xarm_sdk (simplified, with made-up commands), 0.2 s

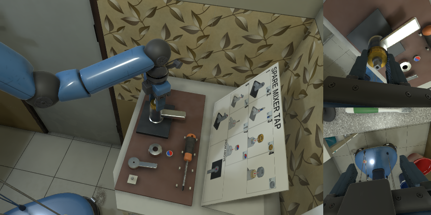R 454 -81 141, 0 0 -100, 0 -100 0, 94. L 501 450 119, 0 0 -100, 63 -77 0, 39. Base. Camera 583 -70 786, -7 60 -80, 99 16 3
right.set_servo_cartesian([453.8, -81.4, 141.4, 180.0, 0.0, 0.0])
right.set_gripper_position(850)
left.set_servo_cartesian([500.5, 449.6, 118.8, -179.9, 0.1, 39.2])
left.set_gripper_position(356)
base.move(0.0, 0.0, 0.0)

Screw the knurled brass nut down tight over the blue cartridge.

right.set_servo_cartesian([454.0, -81.4, 141.3, 180.0, 0.0, 0.0])
left.set_servo_cartesian([500.8, 449.7, 118.7, -179.9, 0.1, 38.7])
left.set_gripper_position(492)
